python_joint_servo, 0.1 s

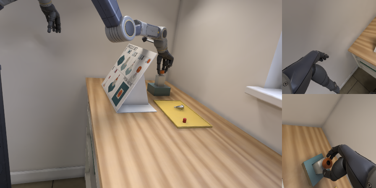R joints 22 44 -18 44 11 -50 2, 673 -339 977, 0 0 -100, 98 -19 0, 42, tips 14 18 124, 24 76 125, 6 75 125, -10 41 61, -22 40 55. L joints 62 44 -93 131 11 -108 70, 386 199 1132, 0 0 -100, -91 -42 0, 96, tips 15 12 123, 21 -106 124, 4 -106 125, -13 -107 122, -28 -104 102. Torso joints 788. Base. Camera -421 -699 1184, 88 38 -30, 43 -90 12
right.servo_j([0.376, 0.771, -0.311, 0.777, 0.189, -0.879, 0.036])
right.gripper.move(0.042)
right.move_thumb(0.014, 0.018, 0.124)
right.move_index(0.024, 0.076, 0.125)
right.move_middle(0.006, 0.075, 0.125)
right.move_ring(-0.010, 0.041, 0.061)
right.move_little(-0.022, 0.040, 0.055)
left.servo_j([1.080, 0.761, -1.620, 2.291, 0.199, -1.894, 1.224])
left.gripper.move(0.096)
left.move_thumb(0.015, 0.012, 0.123)
left.move_index(0.021, -0.106, 0.124)
left.move_middle(0.004, -0.106, 0.125)
left.move_ring(-0.013, -0.107, 0.122)
left.move_little(-0.028, -0.104, 0.102)
torso.move(0.788)
base.move(0.000, 0.000, 0.000)

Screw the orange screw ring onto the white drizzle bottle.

right.servo_j([0.450, 0.851, -0.357, 0.649, 0.583, -0.890, -0.540])
right.gripper.move(0.033)
right.move_thumb(0.015, 0.024, 0.124)
right.move_index(0.024, 0.070, 0.125)
right.move_middle(0.006, 0.071, 0.125)
right.move_ring(-0.010, 0.041, 0.066)
right.move_little(-0.021, 0.040, 0.060)
left.servo_j([1.077, 0.762, -1.618, 2.292, 0.200, -1.896, 1.224])
